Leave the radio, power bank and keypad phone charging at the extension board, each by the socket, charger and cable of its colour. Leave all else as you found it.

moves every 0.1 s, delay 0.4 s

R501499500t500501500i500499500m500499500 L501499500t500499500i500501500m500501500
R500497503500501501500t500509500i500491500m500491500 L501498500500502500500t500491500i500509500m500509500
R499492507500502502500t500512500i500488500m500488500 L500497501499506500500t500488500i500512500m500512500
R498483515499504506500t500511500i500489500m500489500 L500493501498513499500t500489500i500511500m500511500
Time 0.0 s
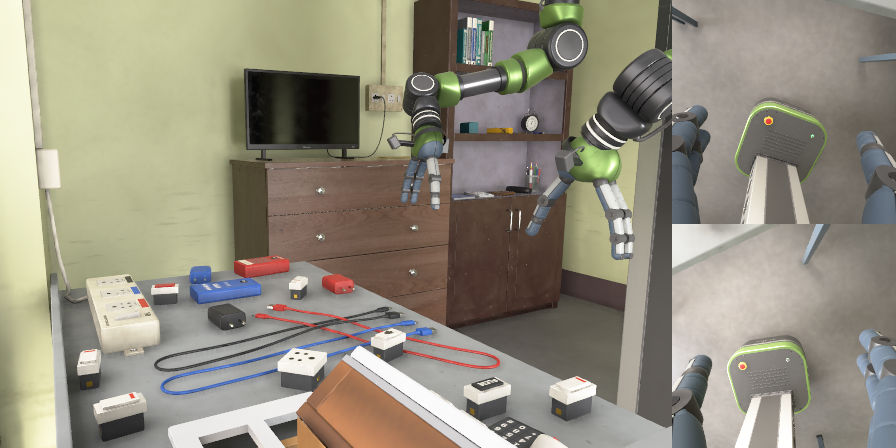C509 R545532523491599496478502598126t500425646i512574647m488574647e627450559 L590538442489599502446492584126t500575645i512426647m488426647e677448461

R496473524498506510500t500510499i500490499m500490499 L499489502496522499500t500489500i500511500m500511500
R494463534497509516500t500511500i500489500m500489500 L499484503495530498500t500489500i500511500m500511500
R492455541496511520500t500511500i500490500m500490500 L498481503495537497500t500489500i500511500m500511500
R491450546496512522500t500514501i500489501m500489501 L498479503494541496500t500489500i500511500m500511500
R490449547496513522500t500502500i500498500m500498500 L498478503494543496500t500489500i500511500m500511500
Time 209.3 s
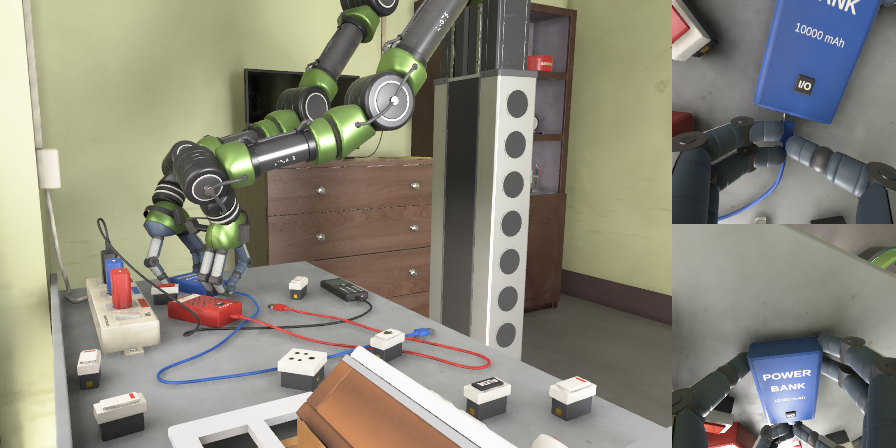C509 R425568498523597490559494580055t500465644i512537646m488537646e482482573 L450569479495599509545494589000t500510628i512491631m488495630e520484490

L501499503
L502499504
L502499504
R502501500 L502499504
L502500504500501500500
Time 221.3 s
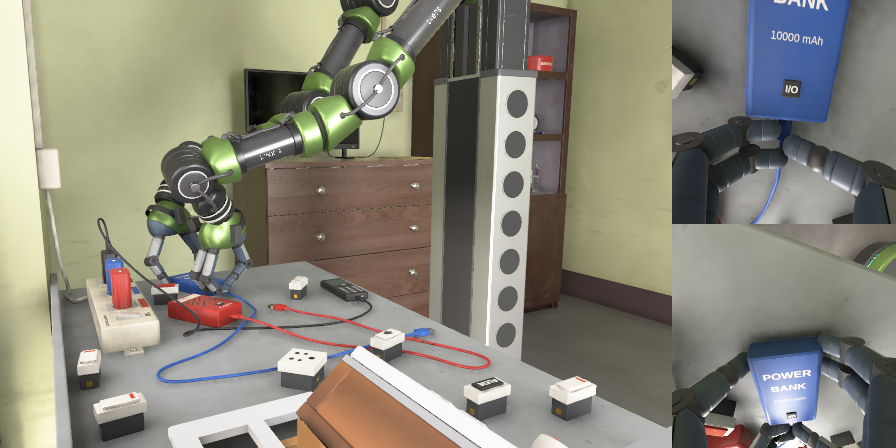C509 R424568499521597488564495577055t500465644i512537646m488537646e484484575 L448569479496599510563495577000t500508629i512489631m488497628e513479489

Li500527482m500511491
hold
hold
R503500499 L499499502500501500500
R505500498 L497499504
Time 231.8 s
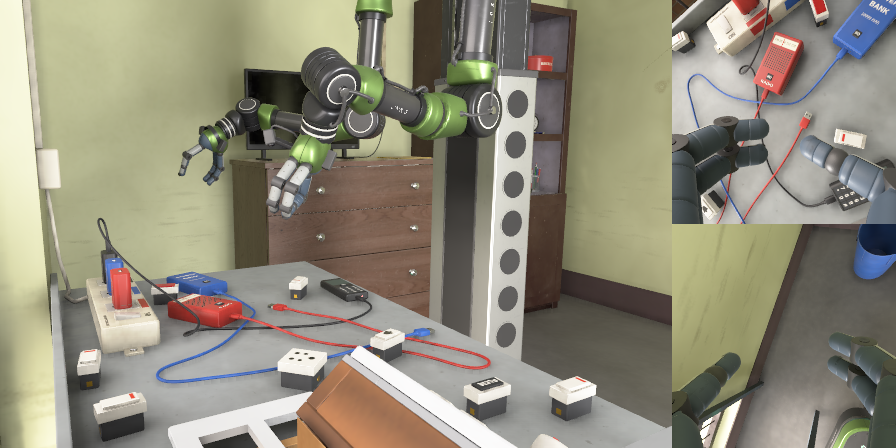C509 R400526627449586506556527578078t500452645i512547647m488547647e521488613 L477534460461591483516525596024t500521629i512480631m488480631e563487506

L502524501505505493500
L502511501
hold
hold
hold
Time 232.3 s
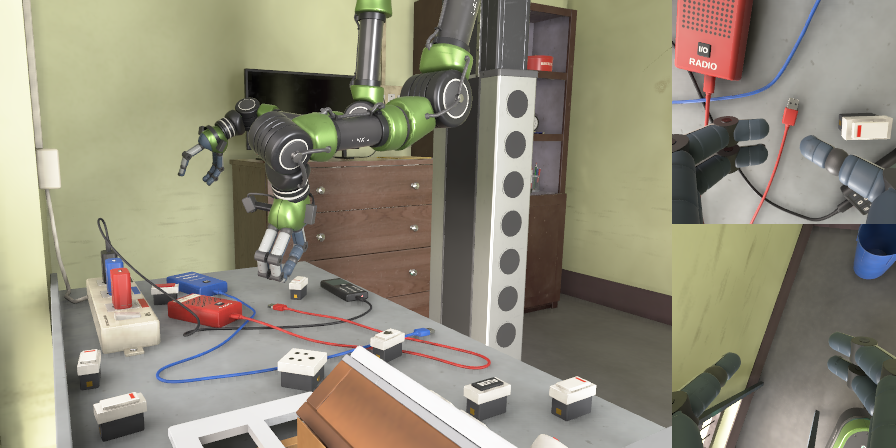C509 R400526627449586506556527578078t500452645i512547647m488547647e521488613 L477559459486599503537503593024t500521629i512480631m488480631e545482492

L500503501500503500500
L500508501500506500500
L500514501499509499500
L500518501499509499500
L500518501
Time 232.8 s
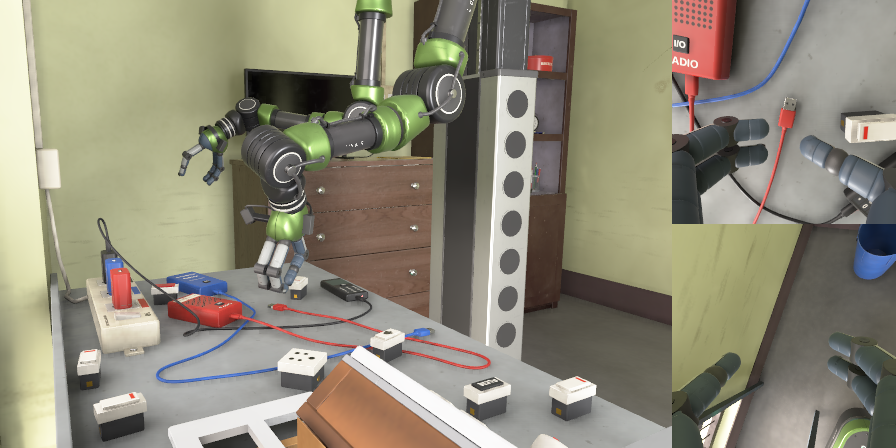C509 R400526627449586506556527578078t500452645i512547647m488547647e521488613 L477562460488599505539500592024t500521629i512480631m488480631e542481491

L501515500500503500500
L501512501
L501508500
L501505500
L501503500
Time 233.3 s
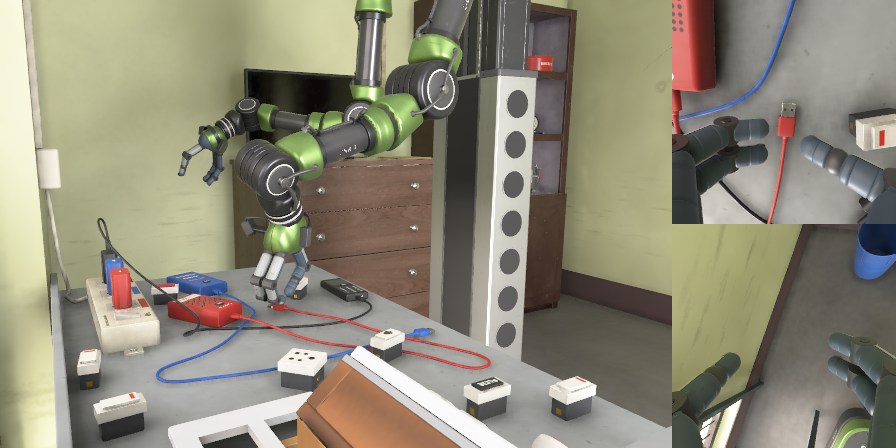C509 R400526627449586506556527578078t500452645i512547647m488547647e521488613 L477568460490599505549500587024t500521629i512480631m488480631e538479488

L501502500
hold
Lt500500501
hold
hold
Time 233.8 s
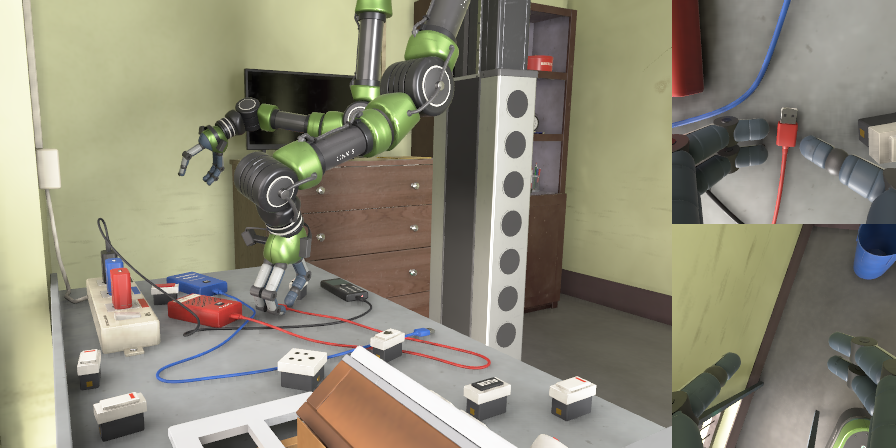C509 R400526627449586506556527578078t500452645i512547647m488547647e521488613 L477572460490599506549500587024t500521629i512480631m488480630e536478487

L501499500
L501498500m500499501
L501498500t500500501
hold
hold
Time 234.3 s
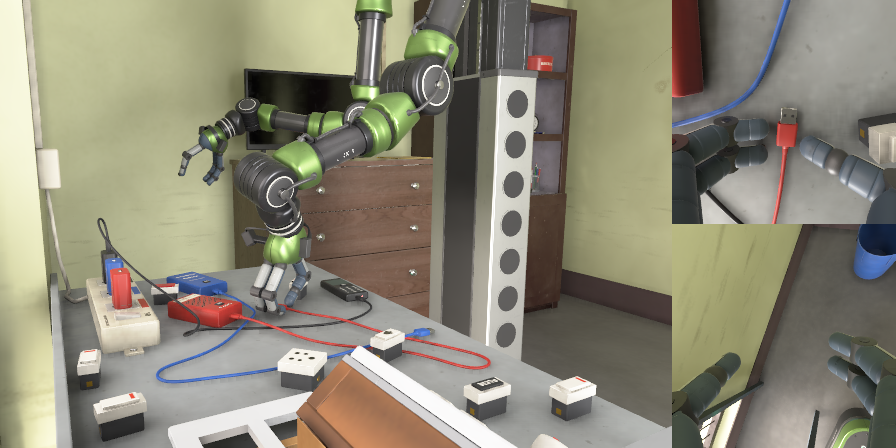C509 R400526627449586506556527578078t500452645i512547647m488547647e521488613 L477572460490599506549500587024t500521629i512480631m488480630e536478487

Lt500495500i500505500m500505500
Lt500494500
L501499500t500494500i500505500m500506500
Lt500494500i500506500m500506500
Lt500494500i500505500m500506500
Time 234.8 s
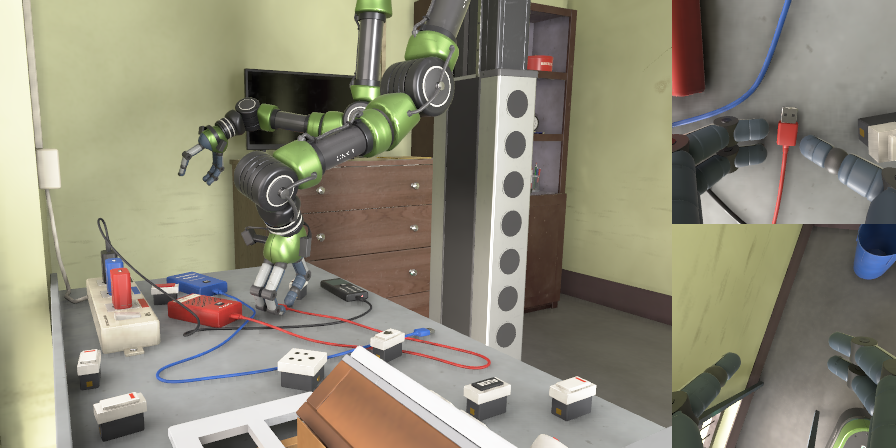C509 R400526627449586506556527578078t500452645i512547647m488547647e521488613 L477572460490599506549500587024t500521630i512480631m488480631e537478487

Lt500499499i500501499m500506499
Li500500499m500506499
Lm500505500
Lm500500499
Lt500496498i500503499m500501499
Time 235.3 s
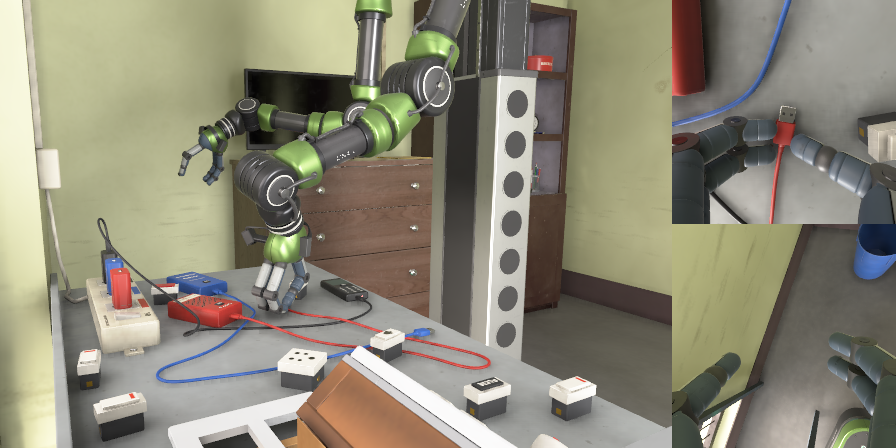C509 R400526627449586506556527578078t500452645i512547647m488547647e521488613 L477571460490599506549500587010t500514630i512486631m488487631e537478487

Lt500495498
Lm500502499
hold
hold
Li500503499
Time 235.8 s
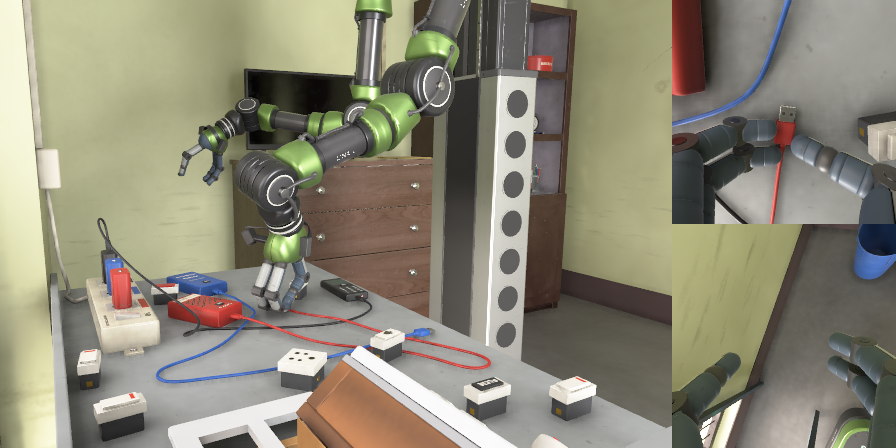C509 R400526627449586506556527578078t500452645i512547647m488547647e521488613 L477571460490599506549500587008t500514629i512486631m488491630e537478487

hold
hold
L501498500
L501495500
L501489501
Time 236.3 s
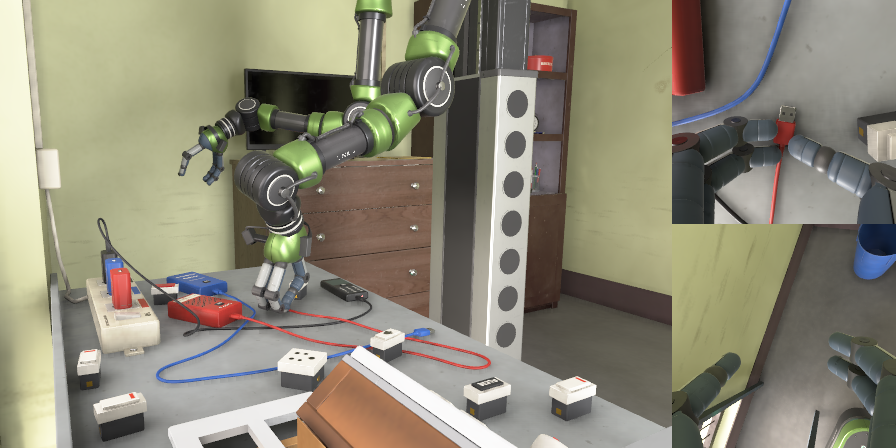C509 R400526627449586506556527578078t500452645i512547647m488547647e521488613 L477571460490599506549500587006t500512629i512486631m488491631e537478487

L501484501t500497499i500503499m500503499
L500481500i500503498
L501482500t500496498i500504498m500503498
L501488501t500495497i500505498m500504498
hold
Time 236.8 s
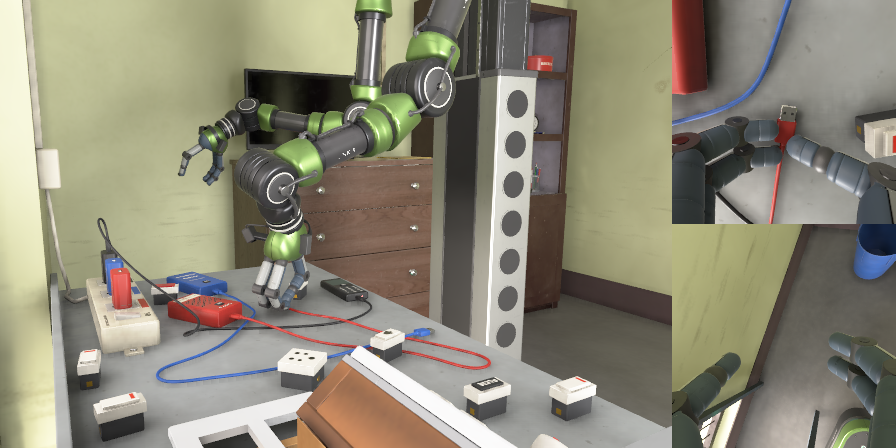C509 R400526627449586506556527578078t500452645i512547647m488547647e521488613 L477570460490599506549500587004t500511628i512487631m488492630e538479488

Lt500494497
Lt500493496i500506497m500505497
hold
L501499500
L499497499499502501500t500492495i500507496m500506496
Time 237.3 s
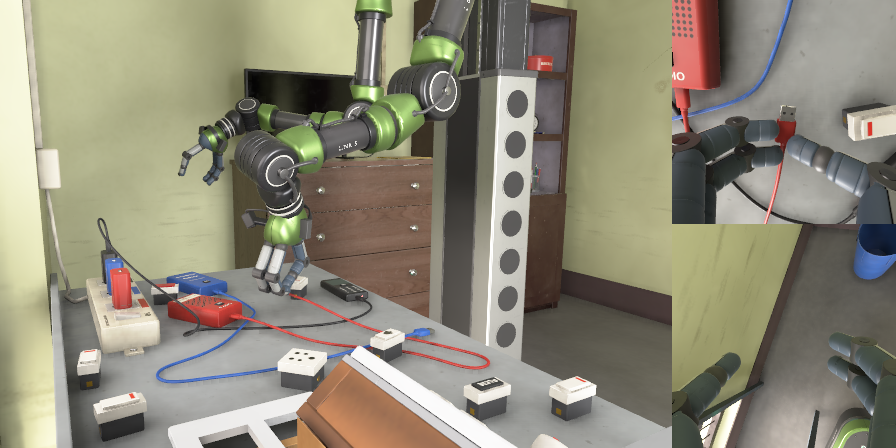C509 R400526627449586506556527578078t500452645i512547647m488547647e521488613 L477564460490599506549500587003t500511629i512488631m488493630e540480490

L497494499497504503500
L492489497494509507500t500491494i500508496m500507496
L486483496489515511500
L480476494484521514500t500490494i500509496
L476471492480526517500
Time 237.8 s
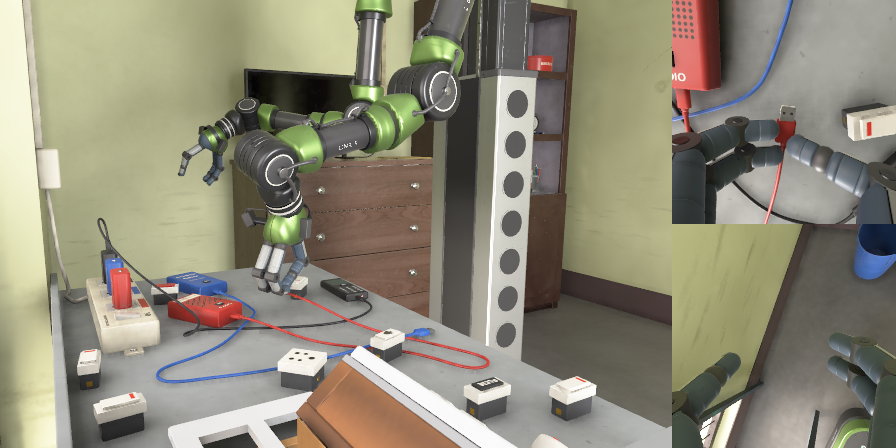C509 R400526627449586506556527578078t500452645i512547647m488547647e521488613 L477564460490599506550500587003t500511629i512488631m488493630e540480490

L473469491477529517500t500489493i500510495m500508495
L470468490474531516500
L468468490473531513500t500488491i500511494m500509494
L466468489472532510500
L464468488471532506500
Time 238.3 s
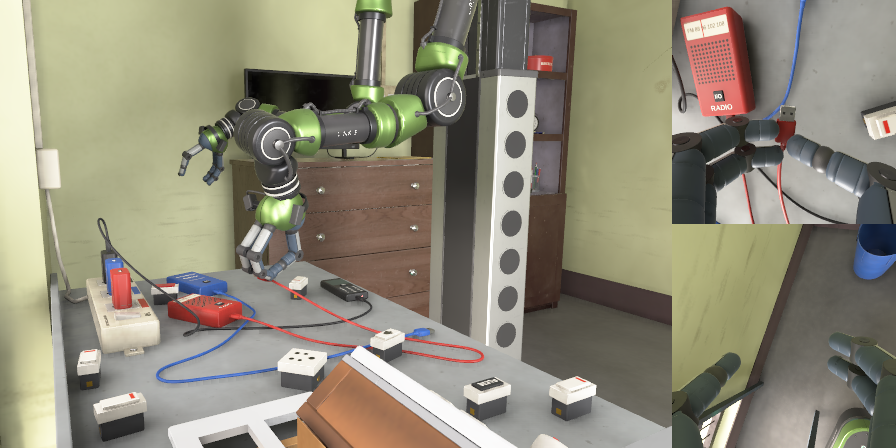C509 R400526627449586506556527578078t500452645i512547647m488547647e521488613 L471558458477597495564519574003t500511629i512488631m488493630e544483495

L462468487471532503500t500486491i500512494m500510494
L462469487470532501500
L462471487469530501500t500486490i500513493m500511493
L464474488467528502500
L466477488465525505500t500485489i500514492m500512492
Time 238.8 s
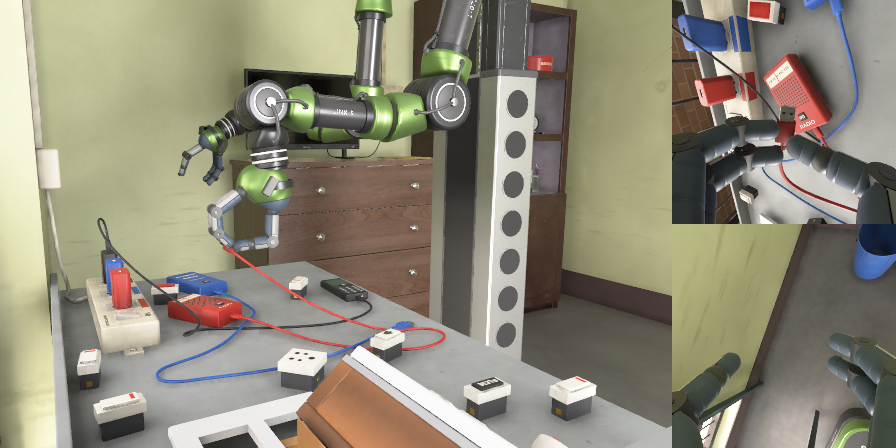C509 R400526627449586506556527578078t500452645i512547647m488547647e521488613 L457544453451584477580554525003t500511629i512487631m488493630e547484500

L468480489463522507500t500484489
L470483489462519510500t500484488m500513492
L471485490461516511500i500515491
L472488491460514512500t500483487m500513491
L473490492461511512500m500514491
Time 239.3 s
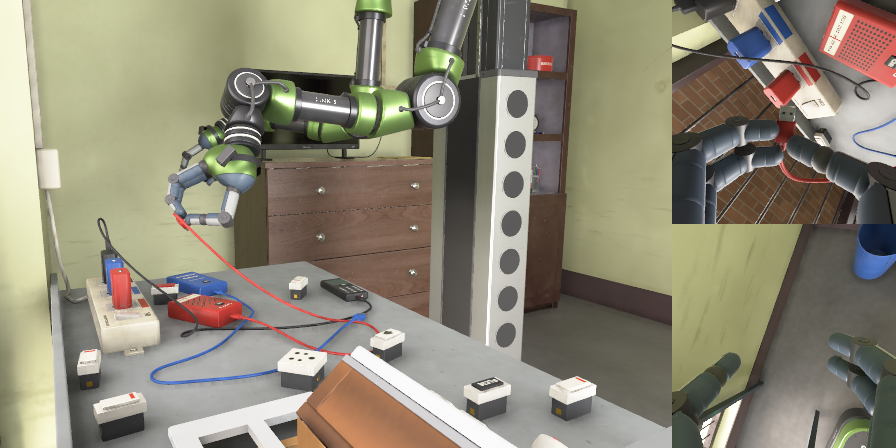C509 R400526627449586506556527578078t500452645i512547647m488547647e521488613 L438531446435568465575551458003t500511629i512487631m488493630e543483502

L475492493464509511500
L480494495471507509500t500482486i500516490m500514490
L485495497479505506500
L491497498487503504500
L497498499493501502500t500481485i500517489m500515490
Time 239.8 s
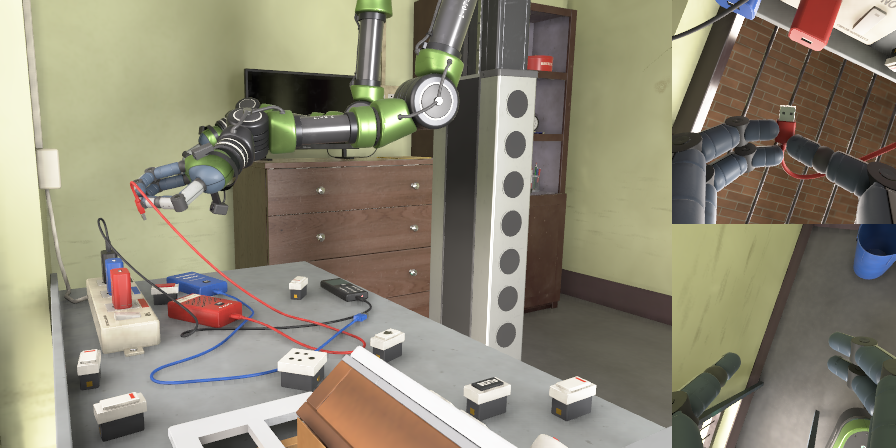C509 R400526627449586506556527578078t500452645i512547647m488547647e521488613 L425523441418533453555523420003t500511628i512487631m488493631e543483504

hold
Lt500480484i500518489m500516489
hold
Lt500479483i500519488m500517488
R501500500
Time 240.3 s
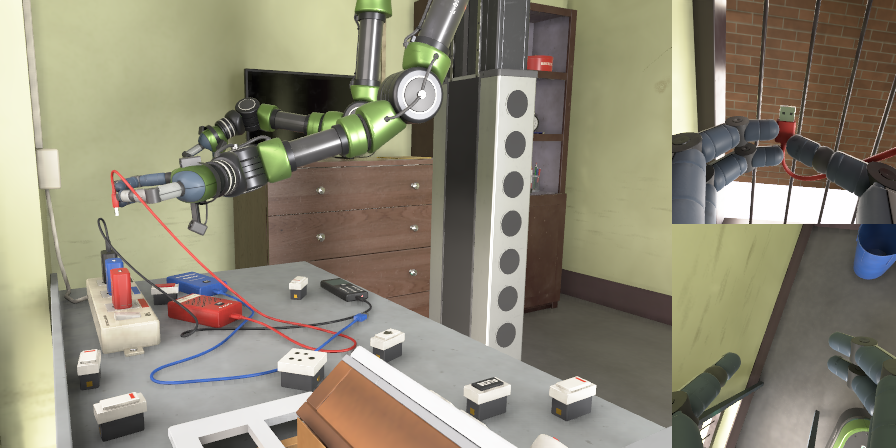C509 R400526627449586506556527578078t500452645i512547647m488547647e521488613 L418522439413512452548502412003t500511628i512487631m488493630e535481502

R501504500e499505500 L501504500e499504500
R501512500e499513500 L501512500t500478482i500520487e499512500
R501522500e499521500 L501521500t500478481m500518487e498520499
R501529500e500525500 L501528500e496524499
R501530500e500526500 L501530500t500477480i500521486m500519486e496525499
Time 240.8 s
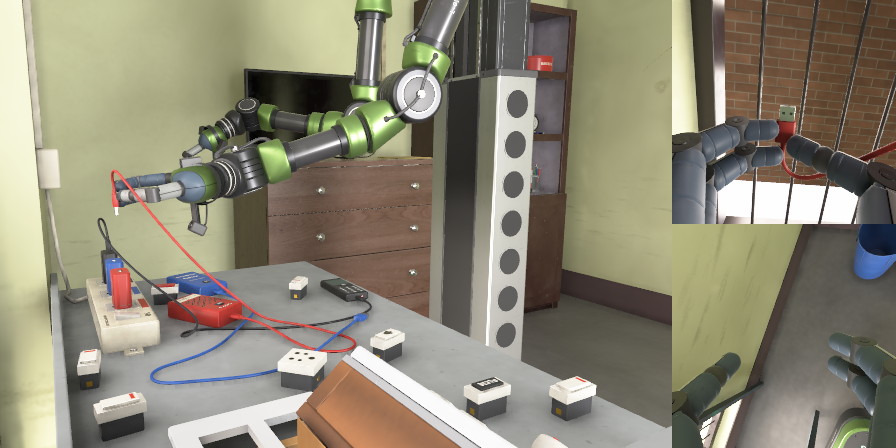C509 R400526627449586506556527578078t500452645i512547647m488547647e521488613 L418521439413511452548501413003t500511628i512487631m488493630e535481502

R501528500e500526500 L501529500e497525499
R501525500e499526500 L501526500e498525499
R501520500e499526500 L501520500t500476479i500522485e501526500
R501513500e499521500 L501512500t500476478m500520485e502522500
L501505500
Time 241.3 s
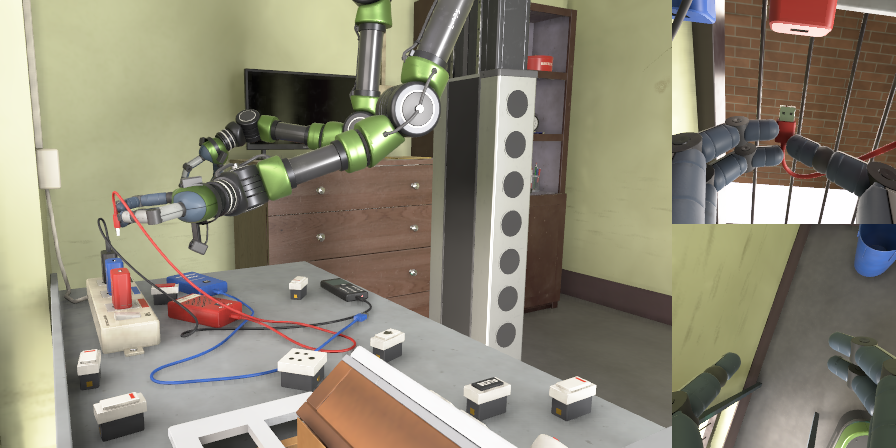C509 R400535627450586506556527578078t500452645i512547647m488547647e521495613 L418531439413511452548501413003t500511628i512487631m488493630e534488502

Lt500475477i500523484m500521484
hold
hold
L501503499503500496500t500475476i500524483
L500506498506501493500
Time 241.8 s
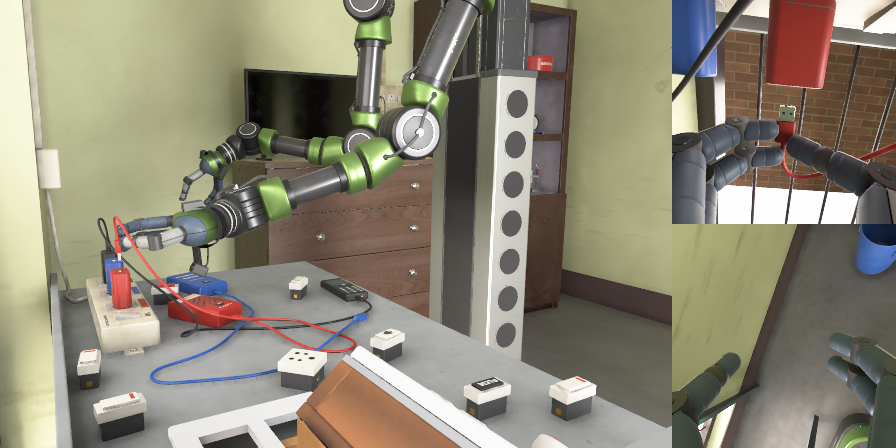C509 R400543627449586506556527578078t500452645i512547647m488547647e521505613 L418539439413511452549501413003t500511628i512487631m488493630e535498502

L500508498508501490500
L501508498508501490500
L501507499506501493500
L501505499
L500503499
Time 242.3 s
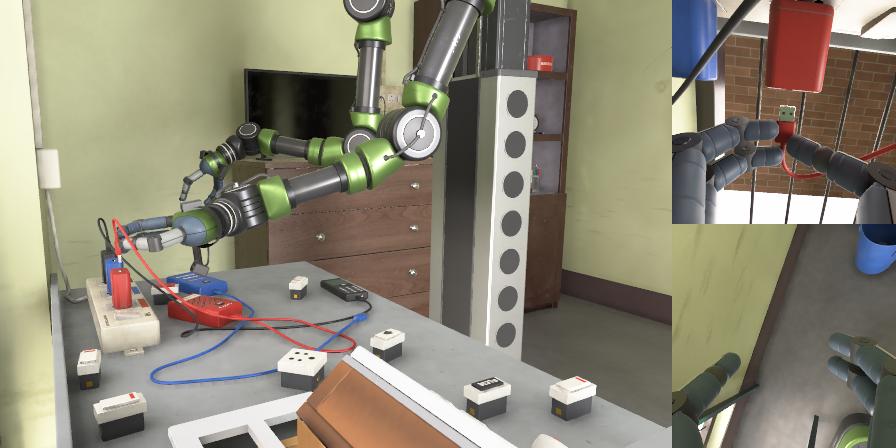C509 R400543627449586506556527578078t500452645i512547647m488547647e521505613 L418540439413515453548502412003t500511628i512487631m488493630e535498502

L500502498
L500502497
L500502497
R500499499 L499502496
L499502496
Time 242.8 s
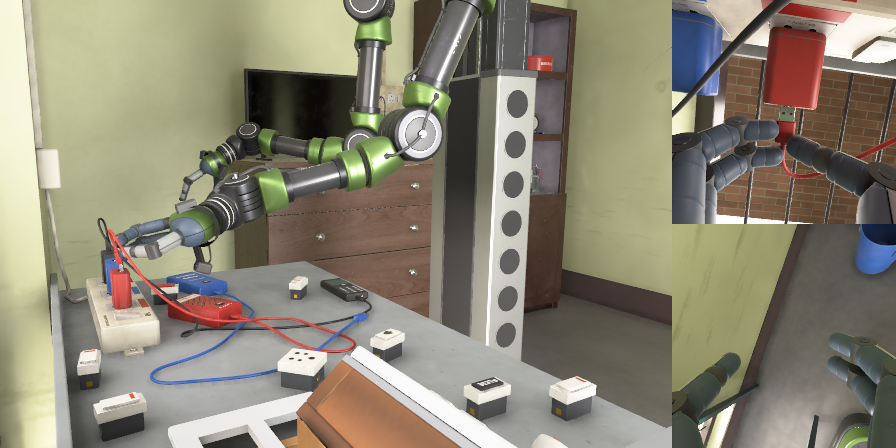C509 R400543627449586506556527578078t500452645i512547647m488547647e521505613 L418543439415527455547504412003t500511628i512487631m488493630e536498502

hold
hold
L502502499
L503500500t500475477m500522483
L504501502
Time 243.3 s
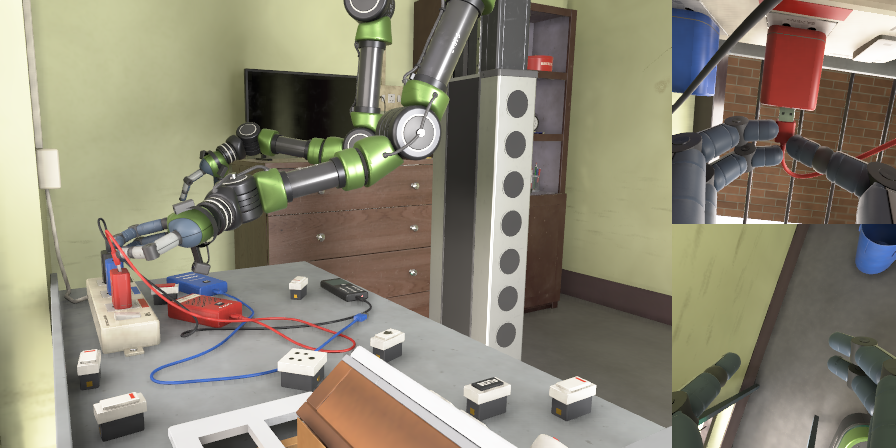C509 R400543627449586506556527578078t500452645i512547647m488547647e520505613 L417543438415527455547504412003t500510628i512487631m488493631e535498501

L504501503
L504501503
hold
L502501501
L502501500
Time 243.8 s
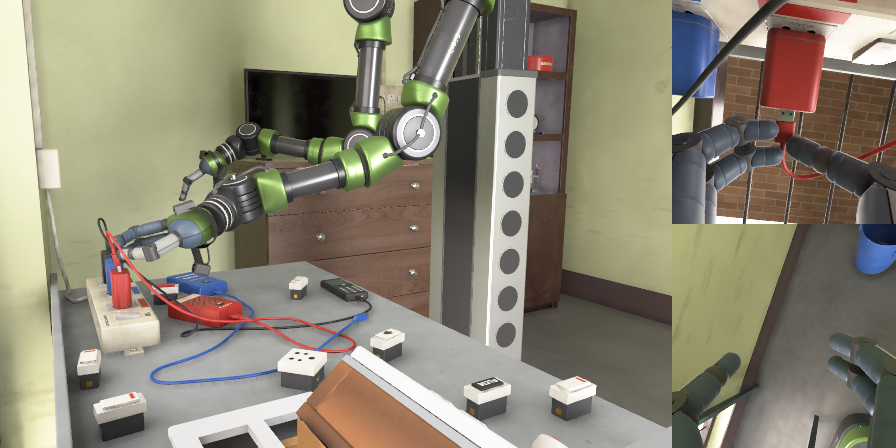C509 R400543627449586506556527578078t500452645i512547647m488547647e520505613 L418543438415527455547505412003t500510628i512487631m488493631e535498501

L501501498
L500501497
L500501496
L500501496
L501502497497500502500
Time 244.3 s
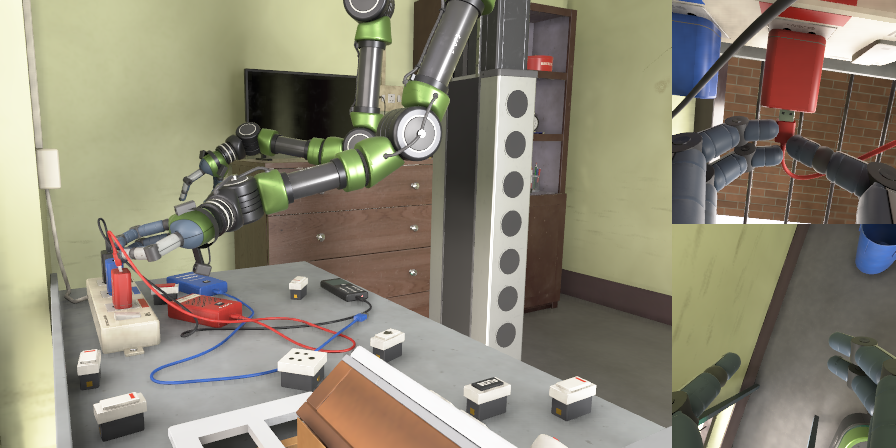C509 R400543627449586506556527578078t500452645i512547647m488547647e520505613 L418543438415527455548504412003t500510628i512487631m488493631e535498501

L501502498494500504500
L502503499491500507500
R501499499 L503503500490500508500
L503503501492500507500
L503503501494500505500
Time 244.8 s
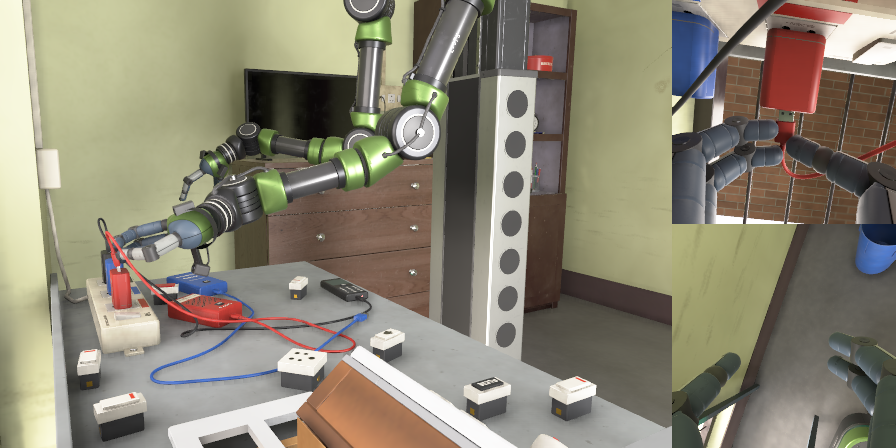C509 R400543628449586506556527578078t500452645i512547647m488547647e520505613 L417543438414526455547504412003t500510628i512487631m488493631e534498501

L503502501
hold
hold
Lt500475478i500525481
hold
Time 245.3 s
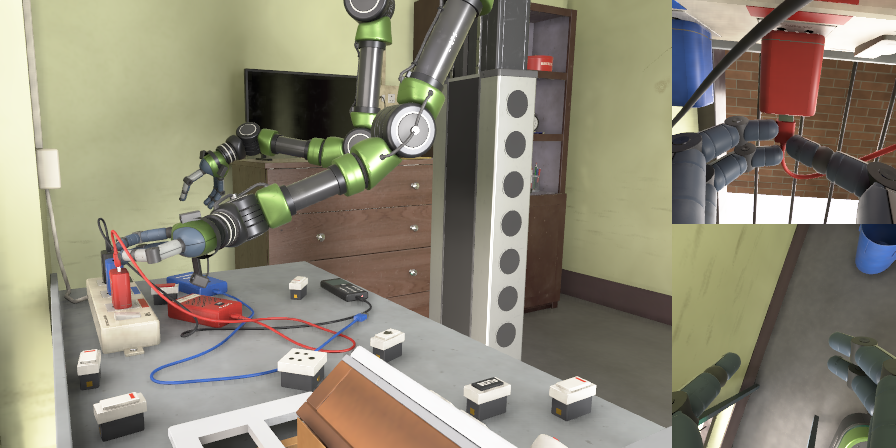C509 R400543627449586506556527578078t500452645i512547647m488547647e520505613 L418544439413513453547499412003t500510628i512487631m488493631e532497501

hold
L503503500
L503504501
L503507501
L503509501
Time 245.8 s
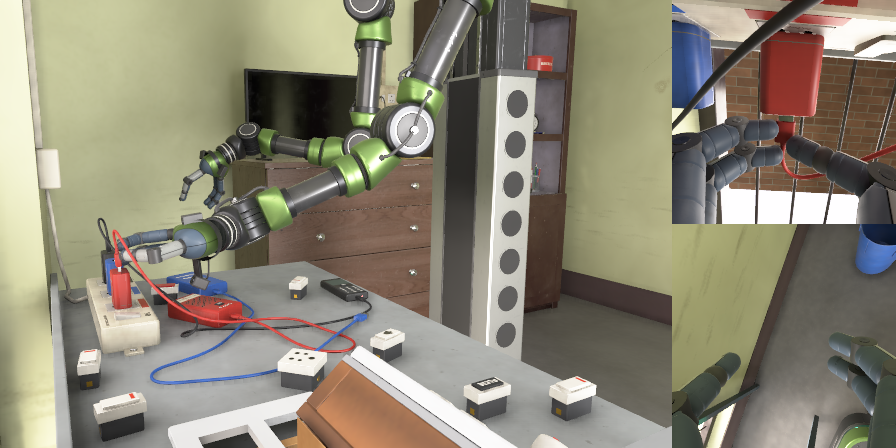C509 R400543627449586506556527578078t500452645i512547647m488547647e521505613 L418544439413512453547498412003t500510628i512487631m488493631e532497501

L503511500
L503512500
L503512500
L503511500
L503510500t500475476i500524483
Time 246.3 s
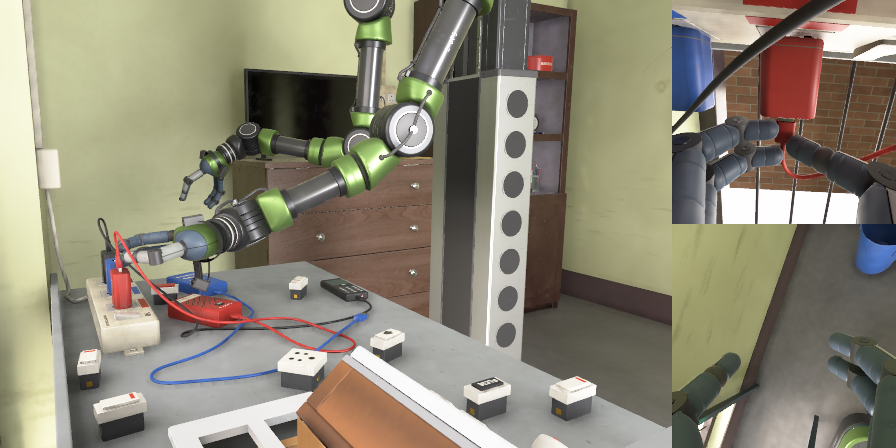C509 R400543627449586506556527578078t500452645i512547647m488547647e521505613 L418544439413511453547498412003t500510628i512487631m488493631e531496501

L503510500
hold
hold
L503506500
L503503500
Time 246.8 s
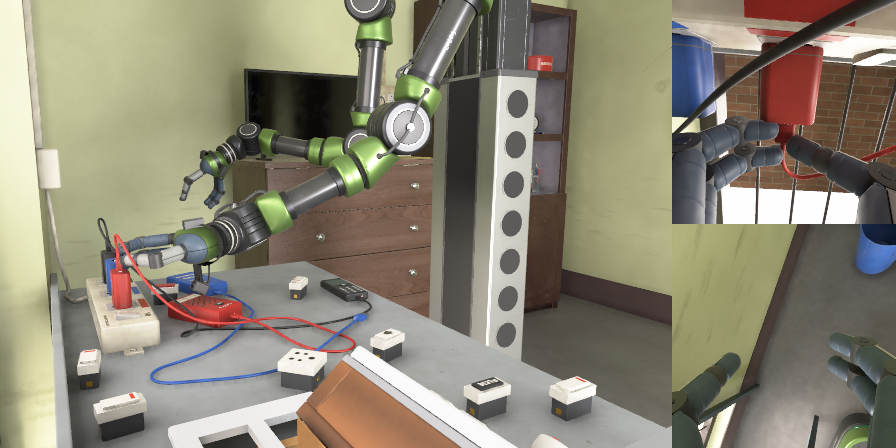C509 R400543627449586506556528578078t500452645i512547647m488547647e520505613 L418545439413510453547498412003t500510628i512487631m488493631e530496500

L502500500
L502499500
L502498500
hold
hold
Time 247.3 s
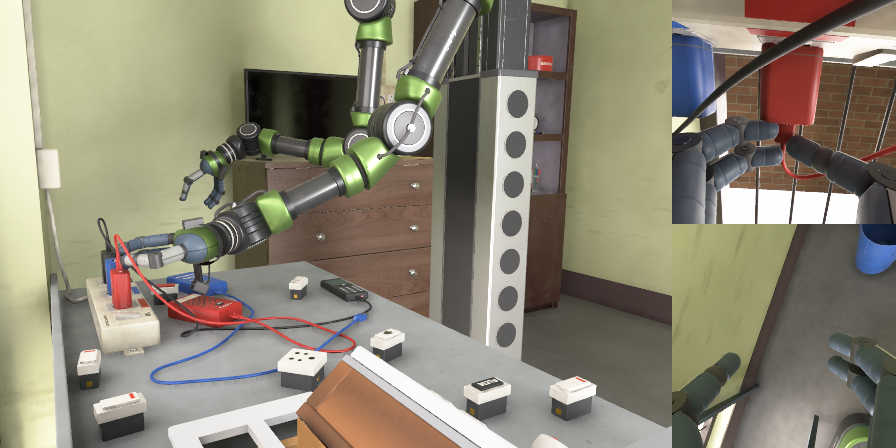C509 R400543627449586506556528578078t500452645i512547647m488547647e520505613 L418545439413511453547498412003t500510628i512487631m488493631e530496500

hold
Lt500485490i500513493m500512493
L501499500t500500499i500501500m500501500
Lt500502500i500499500m500499500
L502499500t500503500i500497500m500497500
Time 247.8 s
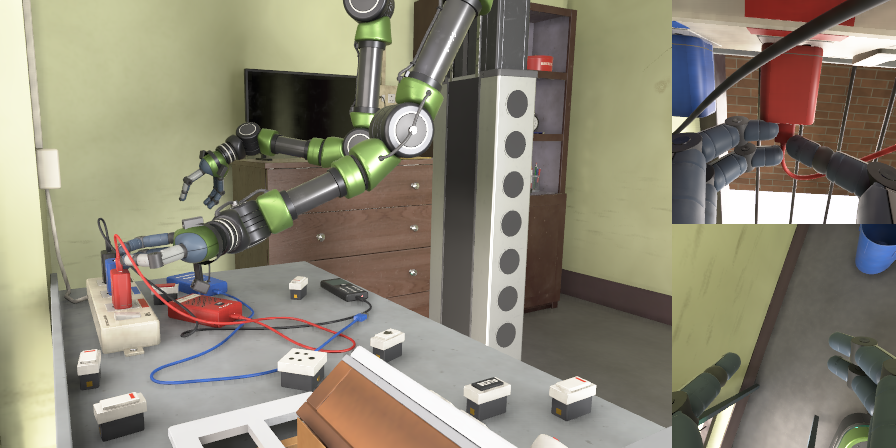C509 R400543627449586506556527578078t500452645i512547647m488547647e521505613 L418545439413512453547498412003t500510628i512487631m488493631e532497501

L504500501t500504500i500495500m500495500
L508500504t500508501i500491500m500488500
L517498509t500508501i500490499m500489500
L526497514i500491499
L529495515t500504500i500496499m500496500
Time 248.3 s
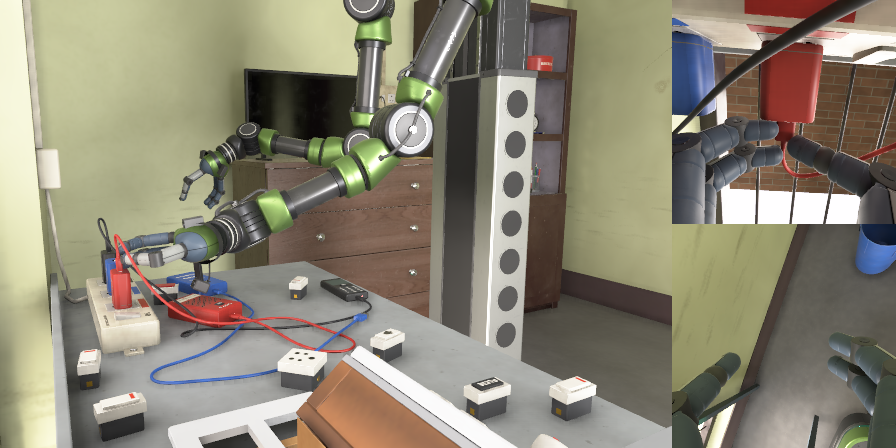C509 R400543627449586506556527578078t500452645i512547647m488547647e521505613 L418545439413511453547498412005t500512628i512487631m488492631e531496501

L526495513t500502500i500501500
L517497508i500503500
hold
Li500502500
hold
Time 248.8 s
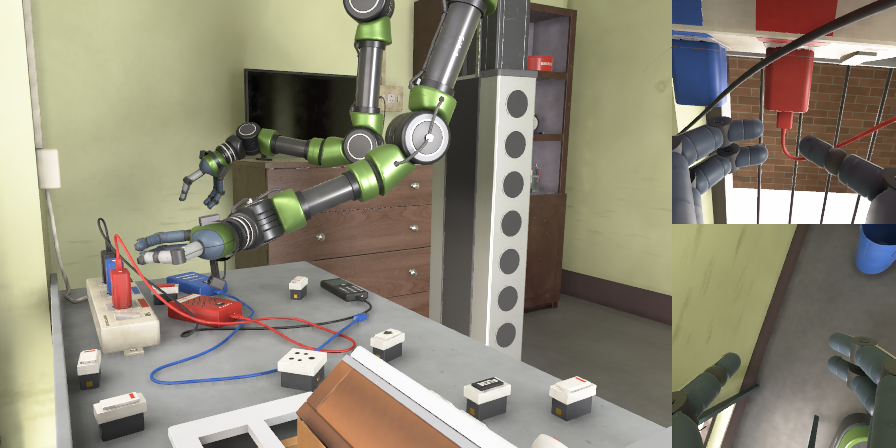C509 R400543627449586506556527578078t500452645i512547647m488547647e521505613 L425545443413512453547498412026t500521629i512475630m488480631e541501504

L501499500
hold
L501498501501500499500t500509500i500492500m500491500
L499498502504501496500t500512502i500488502m500488501
L497496504509503492500
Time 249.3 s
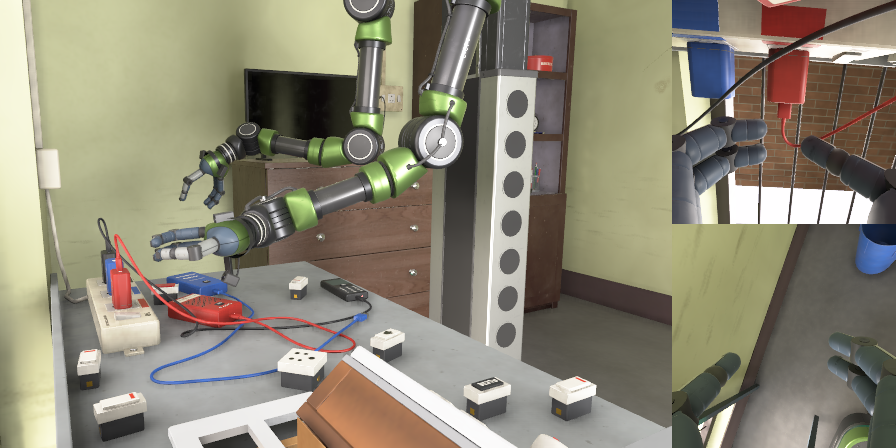C509 R400543627449586506556527578078t500452645i512547647m488547647e521505613 L429544445413512453547498412026t500522629i512479630m488479631e546502506

L495493506514505487500i500494501
L494491509519507483500
L493489511521509480500
L492489511522509479500
L491490511522509479500
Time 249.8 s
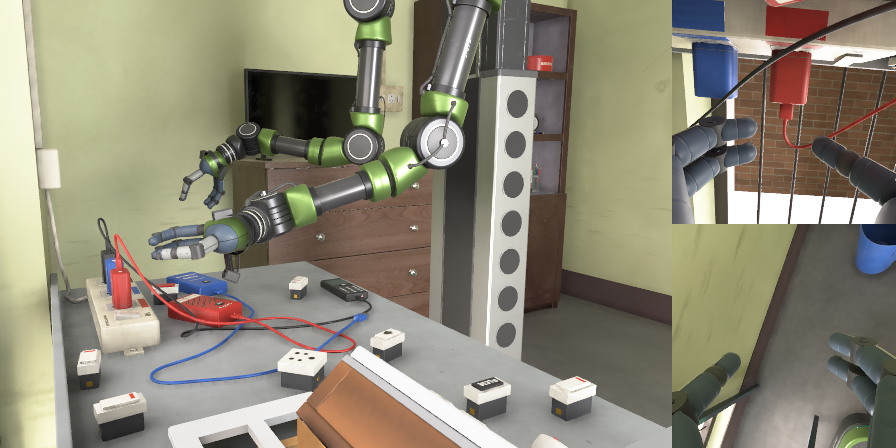C509 R400543627449586506556527578078t500452645i512547647m488547647e521505613 L429544445413517454546500411045t500532631i512469632m488470632e548502506

L491493511521509480500
L492497511519509482500
L494505508515507486500
L496515505510504491500
L497524502
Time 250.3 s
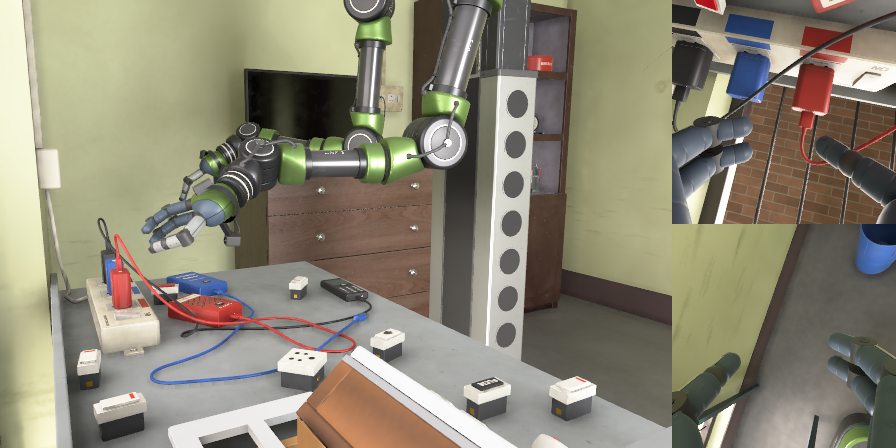C509 R400543627449586506556527578078t500452645i512547647m488547647e521505613 L426541449417548471540513409049t500534631i512467632m488468632e547502505

L498530501
L497530503
L496526506
L493517513
L489509520
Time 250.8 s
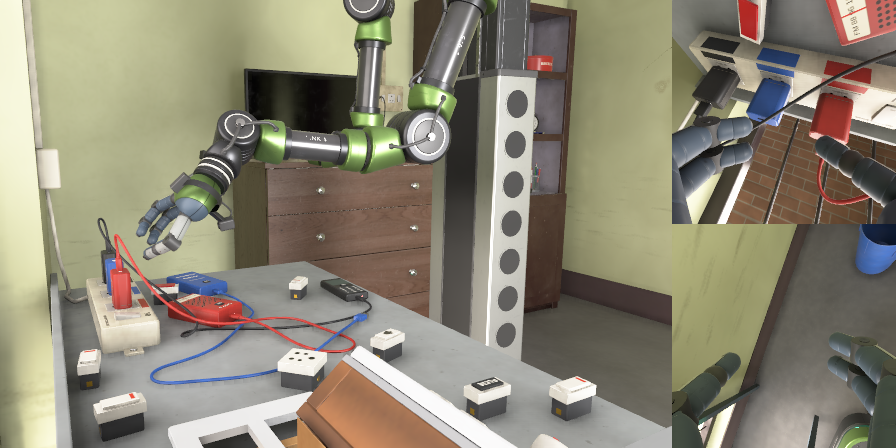C509 R400543627449586506556527578078t500452645i512547647m488547647e521505613 L423545453428569492535526410049t500534631i512467632m488468632e539499501

L487503526
L486500528
L485500530
L485499530
L485499530
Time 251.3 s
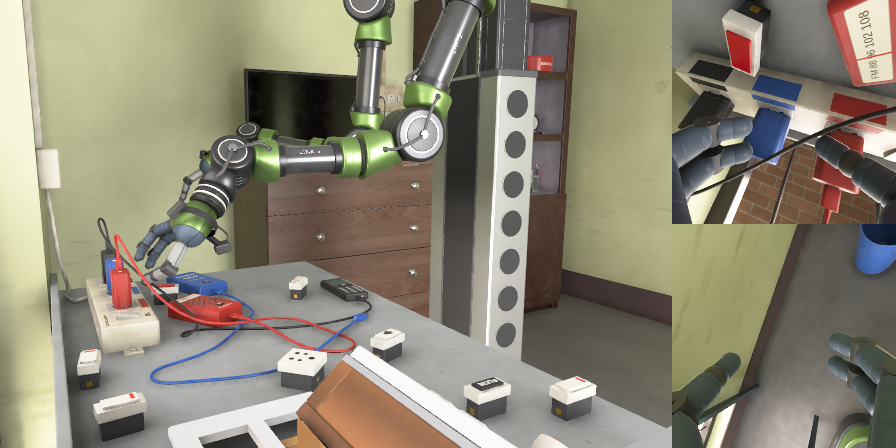C509 R400543627449586506556527578078t500452645i512547647m488547647e521505613 L420555457428569493535527410049t500534631i512467632m488468632e536498501

L485499530
L488497526
L492494519
L499487512
L506477506
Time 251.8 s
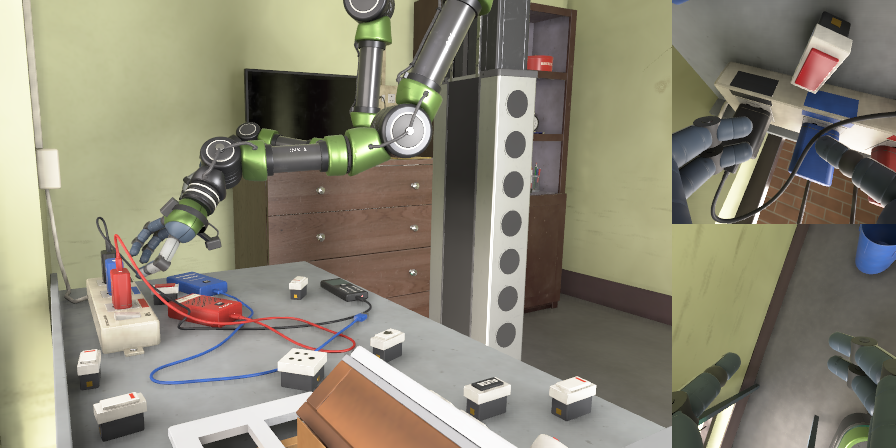C509 R400543627449586506556527578078t500452645i512547647m488547647e521505613 L413555469428569492535527410049t500534631i512467632m488468632e531497504

L512469503
L515464501
L513466501
L511473501
L507482501
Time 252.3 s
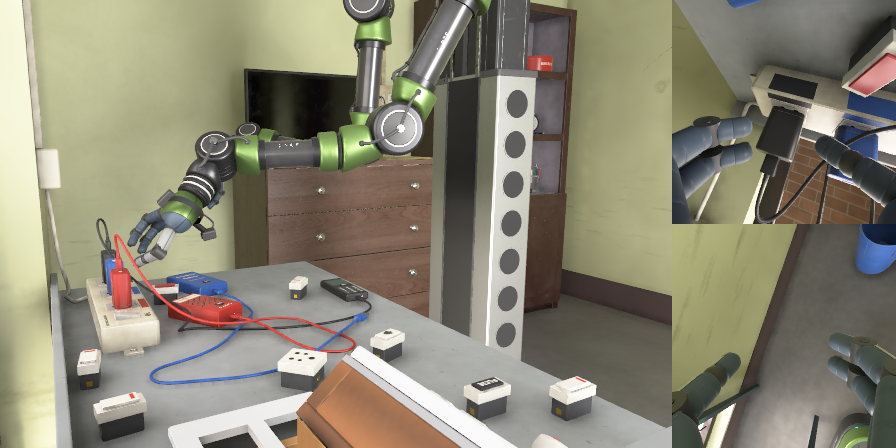C509 R400543627449586506556527578078t500452645i512547647m488547647e521505613 L410551477428569492535526410049t500534631i512467632m488468632e529496507

hold
L502496500
hold
hold
hold
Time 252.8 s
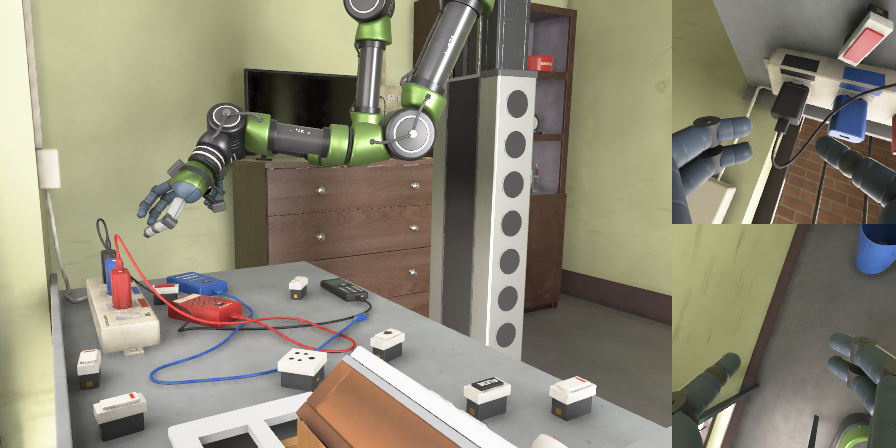C509 R400543627449586506556527578078t500452645i512547647m488547647e521505613 L415539478428569493535527410049t500534631i512467632m488468632e535498507

L506496498501500499500t500492499i500508499m500508499
L514492495501499497500t500488499i500512499m500512499
L527486491502496494500
L540482487503494492500t500494499i500506499
L553480483503491490500t500496498i500503499m500503499
